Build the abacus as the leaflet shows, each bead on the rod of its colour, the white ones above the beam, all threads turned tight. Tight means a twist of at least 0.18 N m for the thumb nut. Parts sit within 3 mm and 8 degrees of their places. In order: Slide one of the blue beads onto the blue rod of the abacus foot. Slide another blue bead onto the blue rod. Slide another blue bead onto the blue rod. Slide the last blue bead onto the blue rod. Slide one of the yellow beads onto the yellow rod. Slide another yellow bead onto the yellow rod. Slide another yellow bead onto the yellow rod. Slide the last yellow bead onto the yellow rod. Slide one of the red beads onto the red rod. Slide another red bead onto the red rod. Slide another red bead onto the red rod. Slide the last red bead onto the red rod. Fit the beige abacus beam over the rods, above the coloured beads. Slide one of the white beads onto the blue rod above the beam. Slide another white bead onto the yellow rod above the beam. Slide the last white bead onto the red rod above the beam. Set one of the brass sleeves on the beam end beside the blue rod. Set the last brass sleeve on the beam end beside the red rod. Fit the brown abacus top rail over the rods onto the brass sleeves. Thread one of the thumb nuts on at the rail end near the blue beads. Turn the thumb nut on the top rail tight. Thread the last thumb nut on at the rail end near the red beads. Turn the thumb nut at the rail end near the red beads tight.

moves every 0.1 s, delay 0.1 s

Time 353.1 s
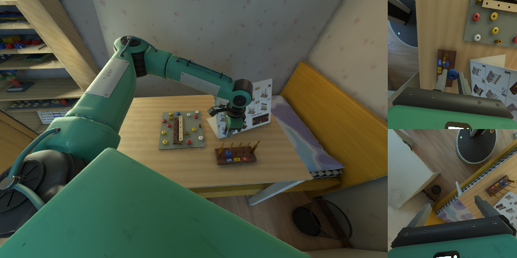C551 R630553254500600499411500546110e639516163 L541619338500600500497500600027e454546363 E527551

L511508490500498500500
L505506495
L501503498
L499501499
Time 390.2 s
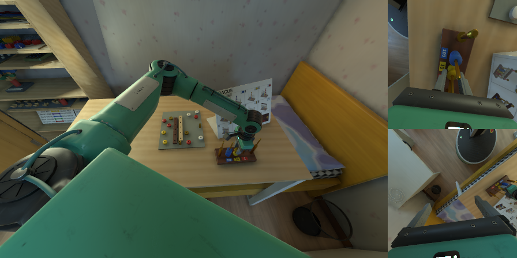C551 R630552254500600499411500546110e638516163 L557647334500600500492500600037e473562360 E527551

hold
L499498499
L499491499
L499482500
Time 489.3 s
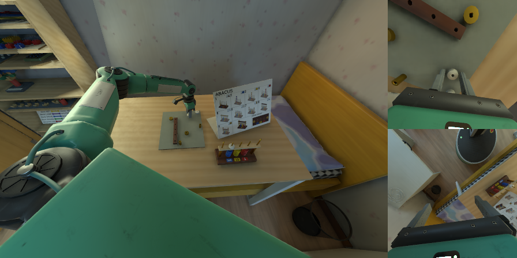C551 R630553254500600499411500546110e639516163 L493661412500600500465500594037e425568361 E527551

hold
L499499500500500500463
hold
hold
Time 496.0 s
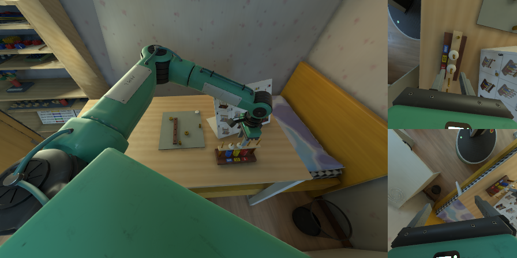C551 R630553254500600499411500546110e638516163 L557624335500600500492500600037e470550361 E527551

L471491540500497500500e466496505
L467498540500495500500e465501504
L463502537500494500500e462503503
L460504532500494500500e461502501
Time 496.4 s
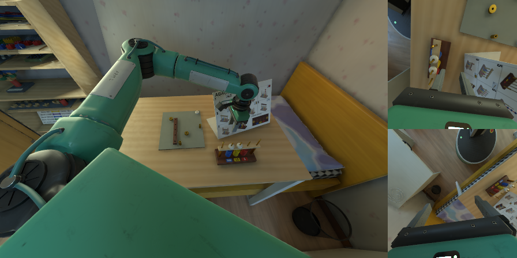C551 R630553254500600499411500546110e639516163 L546619351500600500487500599037e455547363 E527551

L455505525500494500500
L452507519500494500500
L451510516500494500500
L452513517500494500500e458504493
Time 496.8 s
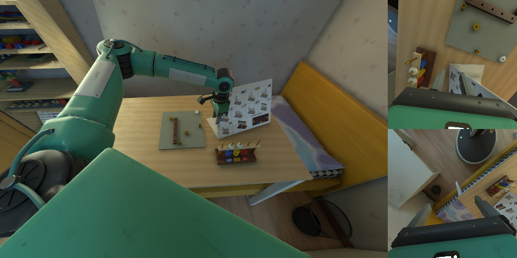C551 R630553254500600499411500546110e639516163 L527621363500600500478500598037e436548363 E527551

L457516523500494501500
L464518531500494501500
L472520537500494500500
L479520541500494500500
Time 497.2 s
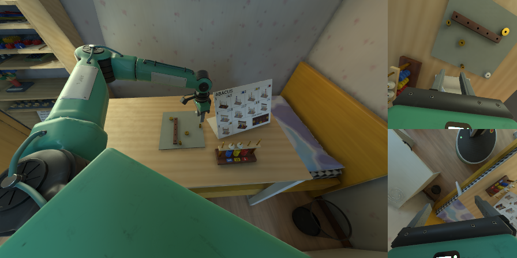C551 R630553254500600499411500546110e639516163 L509629374500600500469500595037e420551360 E527551

L485520544501494500500
L489520545501494500500e510509503
L494520546501494500500e518509505
L499520546501494500500
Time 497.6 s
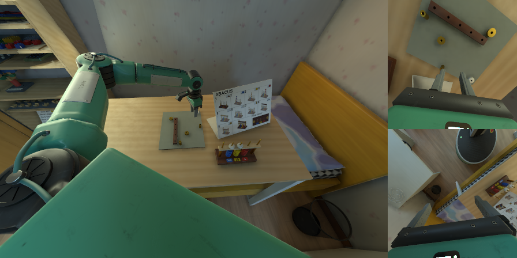C551 R630553254500600499411500546110e639516163 L502638393500600499461501592037e419556360 E527551

L505522541501495500500
L510521536501497500500
L513517528501498500500
L512514520
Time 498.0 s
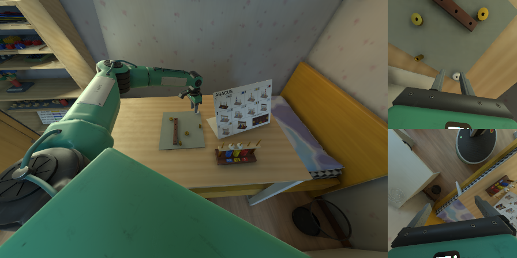C551 R630553254500600499411500546110e639517163 L503648412500600499454500589037e431563362 E527551

L509509513
L506505507
hold
L500500500
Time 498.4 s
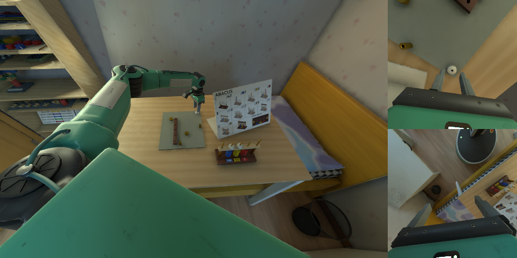C551 R630553254500600499411500546110e639517163 L507653418500600500453500588037e439568363 E527551

hold
hold
L500499499
hold
L500499499
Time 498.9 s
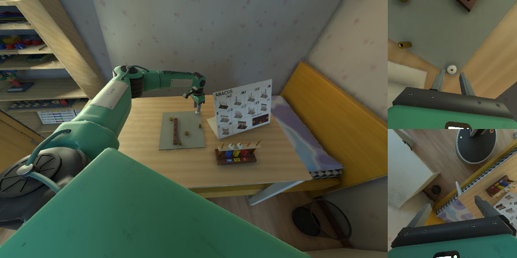C551 R630553254500600499411500546110e639517163 L508653419500600500453500588037e440568363 E527551

L500499499
L500499499
hold
hold
L499504499
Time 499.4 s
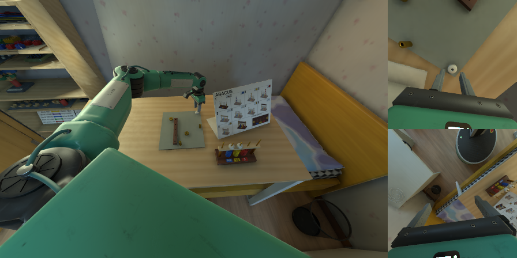C551 R630553254500600499411500546110e639517163 L508653419500600500453500588037e440568363 E527551

L499510499e506504500
L499515499e509506501
L499515499
L498512499
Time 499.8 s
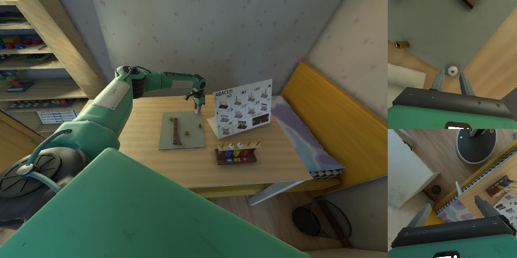C551 R630553254500600499411500546110e639516163 L508657419500600500453500588037e441569363 E527551

L499507499
L499504499
L499502499
hold
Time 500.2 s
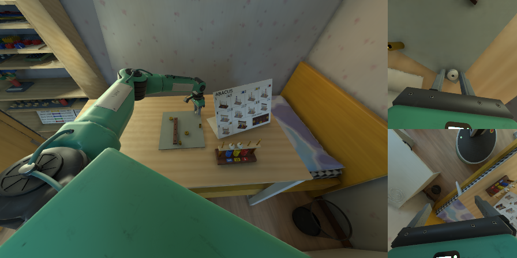C551 R630553254500600499411500546110e639516163 L508661418500600500453500588037e442571362 E527551

L499499500500500500463
hold
hold
hold
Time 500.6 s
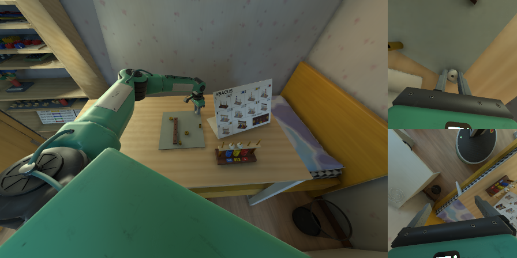C551 R630553254500600499411500546110e639516163 L508661419500600500453500588025e442571362 E527551

hold
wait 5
L499491499
L497481498
L491469494
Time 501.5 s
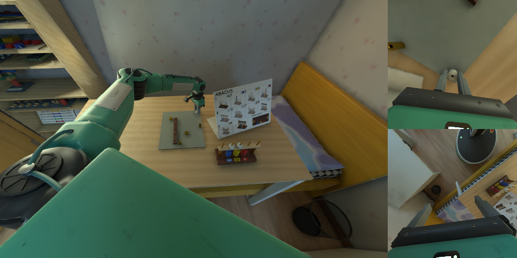C551 R630553254500600499411500546110e639516163 L508659418500600500453500588025e442570362 E527551

L486460487500501500500
L484462473499502500500e468475497
L486470460499503500500e467478495
L490475452499505500500e469483494
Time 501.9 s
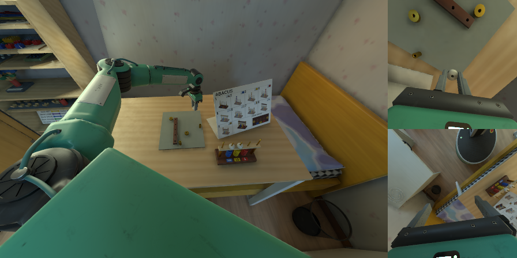C551 R630553254500600499411500546110e639517163 L502644410500600500455499589025e430562362 E527551

L495478450499506500500e474488493
L500479449499506500500e480490494
L504478450499505500500e488489496
L512478451499505500500e498490499
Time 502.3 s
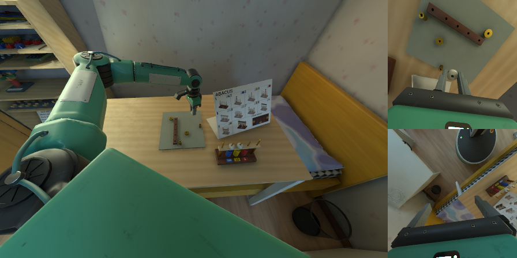C551 R630553254500600499411500546110e639516163 L501634389500600501463500593025e417555359 E527551

L520478455499506500500e508488502
L531479462499506500500
L540481470500506500500
L548485481500506500500
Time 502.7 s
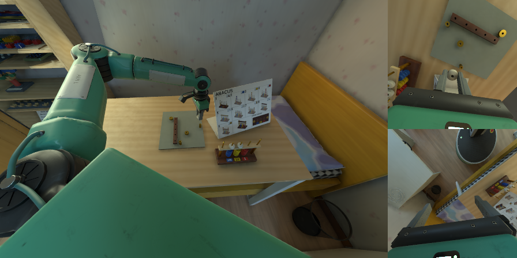C551 R630552254500600499411500546110e639516163 L512624371500600500471500596025e420549360 E527551

L551488489500505500500
L552491489500505500500e552495506
L551492485500506499500e552494503
L548493479500506499500
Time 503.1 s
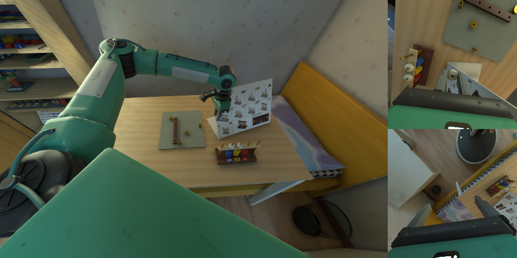C551 R630552254500600499411500546110e639516163 L534620365499600500479500598025e441547363 E527551

L545495473500506499500
L542497467500506499500
L538497464500505500500e543499494
L533498463500504500500e539499493
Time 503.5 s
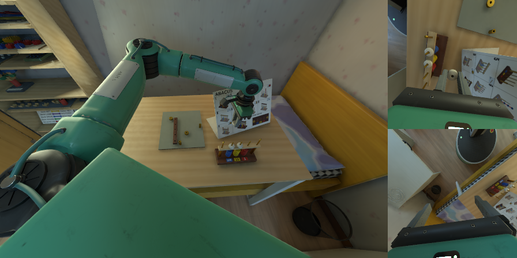C551 R630553254500600499411500546110e638516163 L554618352500600500488500599025e461547362 E527551

L529499463500503499500e536501492
L522504468500502499500e528504493
L515507476e522506494
L508508486e514505496
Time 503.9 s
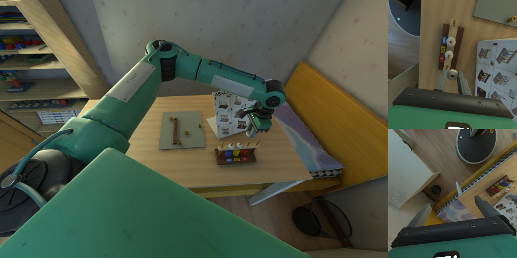C551 R630553254500600499411500546110e638516163 L566620338500600500492500600025e476547359 E527551

L504507493
L501503497
hold
hold
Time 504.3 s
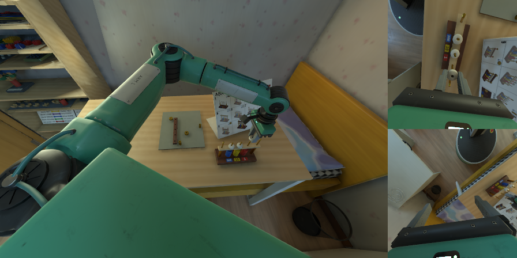C551 R630553254500600499411500546110e638516163 L568622335500600500492500600025e480549358 E527551

L499504499
L499510499
L499512499
L499510499
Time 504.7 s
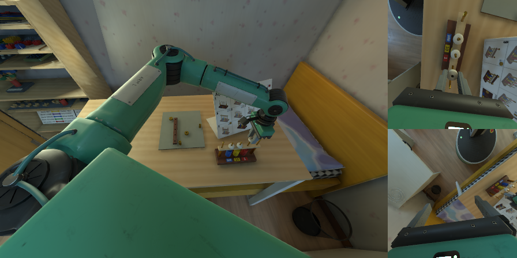C551 R630553254500600499411500546110e638516163 L568625334500600500492500600025e480550358 E527551

L499509499
L498510499
L499517498500501500500
L499522498
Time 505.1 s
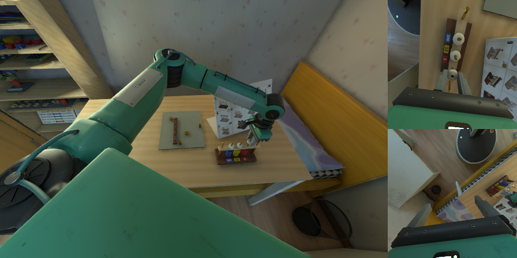C551 R630553254500600499411500546110e639516163 L568630334500600500492500600025e481553358 E527551

L499518499
L499510499
hold
hold
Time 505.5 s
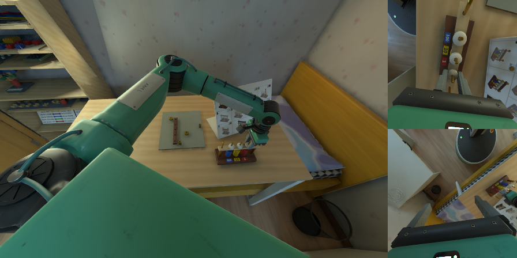C551 R630553254500600499411500546110e638516163 L568636334500600500492500600025e482557357 E527551

hold
L499499500
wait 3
L499499499500500500512
hold
hold
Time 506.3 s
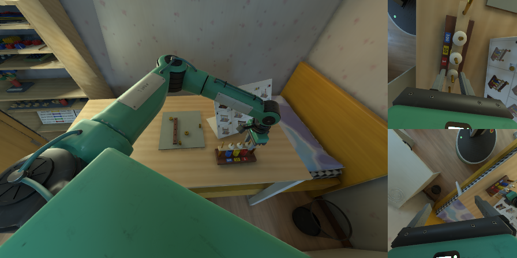C551 R630553254500600499411500546110e638516163 L568636335499600500493500600037e482557357 E527551

hold
hold
L498494499
L498486499
L496472500
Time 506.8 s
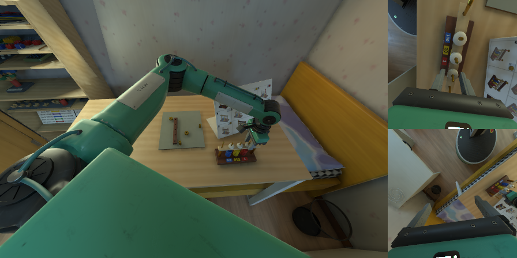C551 R630553254500600499411500546110e638516163 L568635334499600500493500600037e482557357 E527551

L492460501500500499489
L479463504500501499500e478480506
L462476507500502500500e466482508
L452488509500504500500
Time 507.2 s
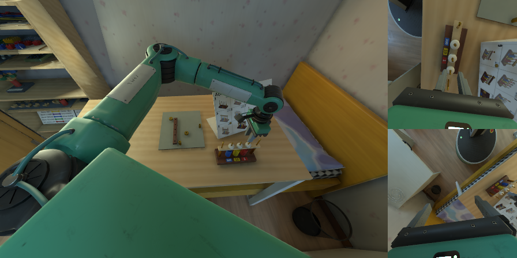C551 R630553254500600499411500546110e638516163 L562621336500600500494500600026e475550359 E527551

L448496510499507500500
L448499510499509501500
L448501510500509501500e451499503
L448502510500509500500e449500500
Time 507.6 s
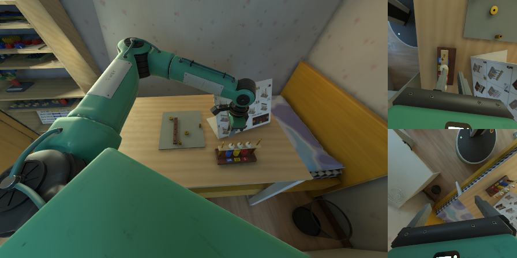C551 R630552254500600499411500546110e639516163 L540619340500600500504500600026e454547363 E527551

L448503510500509500500e449501497
L448504510500509501500e450501494
L448504510500509501500
L448506510500509500500
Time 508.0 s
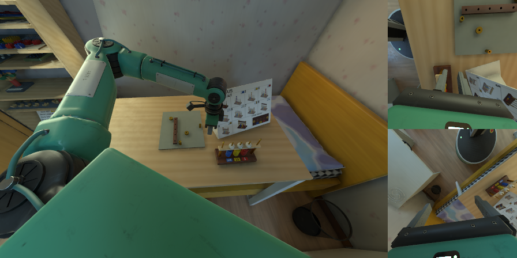C551 R630552254500600499411500546110e639516163 L518620345500600500518500598026e431546362 E527551

L449507510500509500500
L449510509500509501500
L450513509500509501500e454506480
L457523508500509500500e461508481
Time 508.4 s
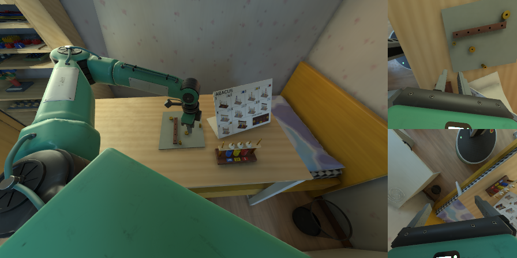C551 R630552254500600499411500546110e639516163 L496624350500600500532500595026e408550355 E527551

L466534506500509500500
L476540504500508501500
L487541503500506500500
L494537501500504500500
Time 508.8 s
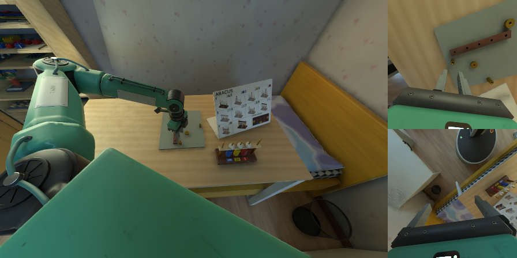C551 R630552254500600499411500546110e639516163 L483640353500600500544500590026e395555349 E527551

L497529499
L498519498
L499512499e505502503
hold
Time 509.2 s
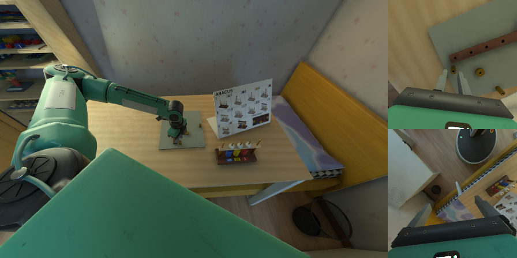C551 R630552254500600499411500546110e639516163 L481651353500600500546500589026e396561349 E527551

L500501500
hold
L499499499
L499499499
L500504500
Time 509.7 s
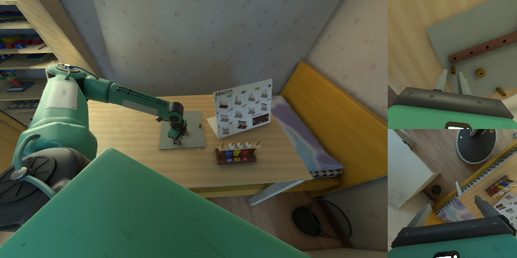C551 R630553254500600499411500546110e639516163 L481653353500600500546500589026e396561350 E527551

L501510500
L501513500
L500513500
L500509499
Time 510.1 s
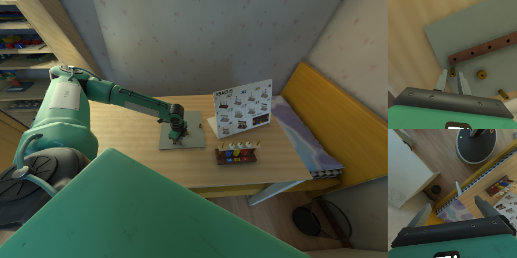C551 R630553254500600499411500546110e639516163 L482656353500600500546500589026e398562351 E527551

L499504499
L499501499
hold
L500499499500500500474
